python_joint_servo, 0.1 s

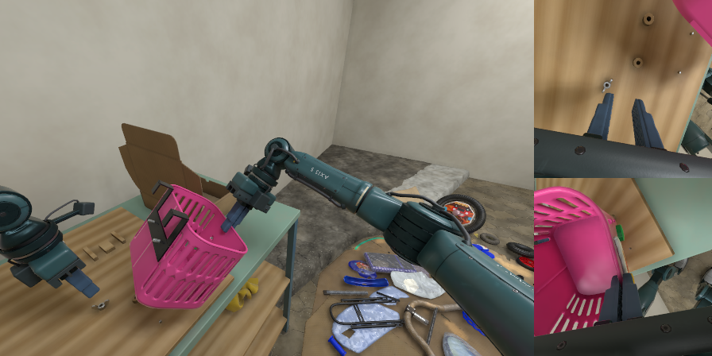R joints 76 15 -65 62 -70 87 -160, 518 26 162, -30 63 -72, 31 -65 -70, 2. L joints 104 69 -109 108 99 -73 -4, 439 306 110, 7 -18 -98, -65 -75 9, 26. Torso joints 380. Base. Camera 120 -12 505, 87 -12 -48, -13 -99 0
right.servo_j([1.327, 0.254, -1.142, 1.080, -1.228, 1.513, -2.792])
right.gripper.move(0.002)
left.servo_j([1.819, 1.204, -1.906, 1.885, 1.729, -1.275, -0.064])
left.gripper.move(0.026)
torso.move(0.380)
base.move(0.000, 0.000, 0.000)

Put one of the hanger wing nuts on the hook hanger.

right.servo_j([1.328, 0.254, -1.135, 1.078, -1.219, 1.516, -2.792])
right.gripper.move(0.000)
left.servo_j([1.781, 1.080, -1.988, 1.796, 1.639, -1.298, -0.330])
torso.move(0.378)
